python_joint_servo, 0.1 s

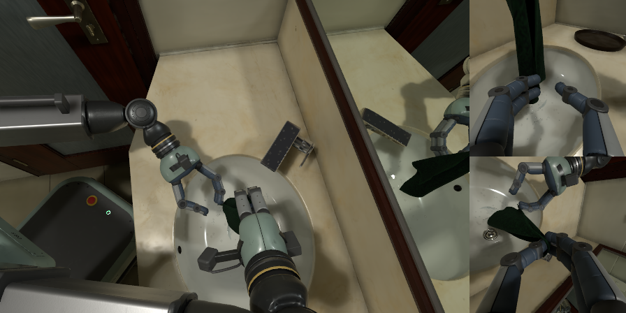R joints 62 102 144 43 -107 -97, 437 -552 1020, 52 43 -74, 49 56 67, 0, tips 0 -5 146, 12 4 147, -12 4 147. L joints -45 79 203 68 -59 2, 417 -482 868, -25 -88 -41, -96 28 0, 22, tips 0 20 145, 12 -20 147, -12 -19 147. Torso joints 573. Camera 346 -554 1451, 32 14 -94, 54 -84 6
right.servo_j([1.077, 1.783, 0.144, 0.757, -1.863, -1.693])
right.gripper.move(0.000)
right.move_thumb(0.000, -0.005, 0.146)
right.move_index(0.012, 0.004, 0.147)
right.move_middle(-0.012, 0.004, 0.147)
left.servo_j([-0.794, 1.385, 0.203, 1.193, -1.029, 0.032])
left.gripper.move(0.022)
left.move_thumb(0.000, 0.020, 0.145)
left.move_index(0.012, -0.020, 0.147)
left.move_middle(-0.012, -0.019, 0.147)
torso.move(0.573)

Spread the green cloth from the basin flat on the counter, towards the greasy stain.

right.move_thumb(0.000, 0.022, 0.128)
right.move_index(0.012, -0.019, 0.135)
right.move_middle(-0.012, -0.019, 0.135)
left.gripper.move(0.023)
left.move_index(0.012, -0.019, 0.146)
